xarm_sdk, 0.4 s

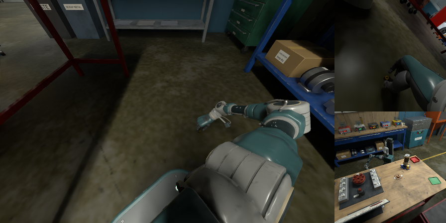R 290 -498 41, 0 0 -100, 45 89 0, 14, tips 15 26 125, 15 67 126, 6 43 74, -10 40 66, -21 39 60. Base. Head -38 50. Camera 111 -51 750, 51 -39 -77, -62 -79 0
arm.set_servo_cartesian([289.5, -498.2, 41.3, -179.9, -0.1, 153.2])
arm.set_gripper_position(127)
arm.move_thumb(15.1, 25.9, 124.8)
arm.move_index(15.0, 67.2, 125.6)
arm.move_middle(6.4, 43.4, 74.1)
arm.move_ring(-9.9, 40.3, 66.0)
arm.move_little(-21.5, 39.0, 59.8)
base.move(0.0, 0.0, 0.0)
head.move(-38.0, 50.1)

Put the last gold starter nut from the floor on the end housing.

arm.set_servo_cartesian([293.3, -499.2, 29.1, -179.9, 0.0, 161.7])
arm.move_thumb(15.2, 25.9, 124.8)
arm.move_index(14.7, 67.5, 125.6)
arm.move_middle(6.3, 42.8, 73.6)
arm.move_ring(-9.9, 40.4, 66.1)
arm.move_little(-21.3, 39.0, 59.9)
head.move(-37.9, 50.0)
